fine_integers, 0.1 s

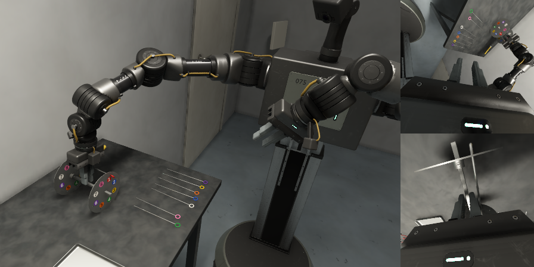R 582 -620 936, 10 0 -100, -99 6 -10, 12. L 457 -108 1198, -11 -61 -78, 37 -76 54, 24. Camera 1127 -26 1576, -81 -31 -50, -41 91 9
58184,-61953,93620,-21036,22340,-1076,1166,45668,-10765,119765,24592,4309,-3055,2353

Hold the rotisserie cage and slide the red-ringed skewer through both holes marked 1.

57735,-62107,97462,-21044,22337,-1065,1166,45619,-10735,119789,24589,4305,-3051,2353
